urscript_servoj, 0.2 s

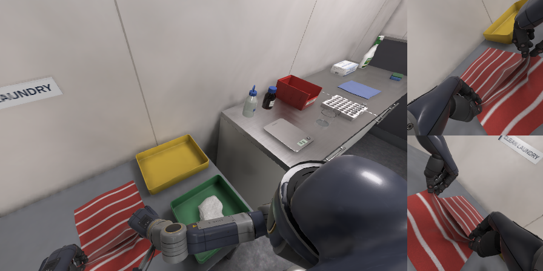R joints 57 22 -124 107 -24 -58 56, 376 45 65, 27 12 -96, 87 40 29, 1, tips 14 36 125, 22 51 126, 4 52 127, -12 47 122, -28 49 110. L joints 84 -28 -46 119 14 -76 -57, 375 231 64, 5 -2 -100, -98 19 -5, 0, tips 15 -36 125, 22 -51 126, 4 -50 126, -13 -47 122, -28 -49 109. Torso joints 642. Base. Head -32 44. Camera 101 -44 707, 60 -38 -70, -53 -85 0
servoj([1.0015, 0.3769, -2.1603, 1.8706, -0.4259, -1.0193, 0.9762]) # right
rq_move(254) # right
set_thumb([0.014, 0.036, 0.125]) # right
set_index([0.022, 0.051, 0.126]) # right
set_middle([0.004, 0.052, 0.127]) # right
set_ring([-0.012, 0.047, 0.122]) # right
set_little([-0.028, 0.049, 0.110]) # right
servoj([1.4666, -0.4806, -0.8040, 2.0739, 0.2415, -1.3252, -0.9979]) # left
rq_move(255) # left
set_thumb([0.015, -0.036, 0.125]) # left
set_index([0.022, -0.051, 0.126]) # left
set_middle([0.004, -0.050, 0.126]) # left
set_ring([-0.013, -0.047, 0.122]) # left
set_little([-0.028, -0.049, 0.109]) # left
set_torso([0.642])
set_base([0.000, 0.000, 0.0000])
set_head([-0.5626, 0.7742])

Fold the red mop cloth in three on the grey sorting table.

servoj([0.9025, 0.4432, -2.1249, 1.8691, -0.4109, -1.0498, 1.0570]) # right
rq_move(255) # right
set_thumb([0.016, 0.056, 0.118]) # right
set_index([0.020, 0.040, 0.122]) # right
set_middle([0.005, 0.045, 0.123]) # right
set_little([-0.028, 0.050, 0.110]) # right
servoj([1.4672, -0.4788, -0.8003, 2.0728, 0.2417, -1.3226, -1.0022]) # left
set_thumb([0.017, -0.055, 0.118]) # left
set_index([0.020, -0.040, 0.122]) # left
set_middle([0.004, -0.044, 0.123]) # left
set_little([-0.027, -0.049, 0.109]) # left
